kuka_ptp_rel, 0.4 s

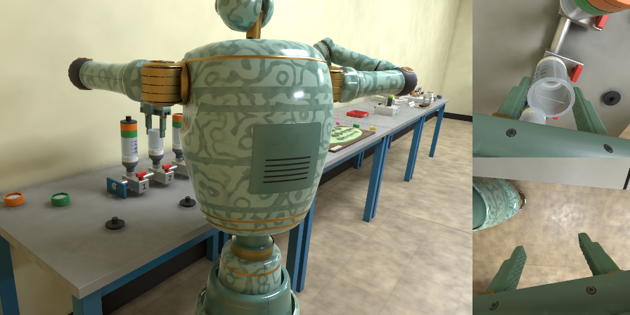R joints 99 93 -70 131 -126 134 123, 318 -400 318, 0 0 -100, 74 -68 0, 73. L joints 98 38 -93 98 -124 104 -27, 509 178 197, 0 0 -100, -81 -59 0, 55. Torso joints 294. Base. Camera -839 431 542, 87 -38 -30, -38 -92 5

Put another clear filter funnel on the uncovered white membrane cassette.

L: PTP_REL {A1 -0.35, A2 -0.08, A3 -0.07, A4 -0.17, A5 -0.14, A6 -0.33, A7 0.08}
L: GRIP(52.3)
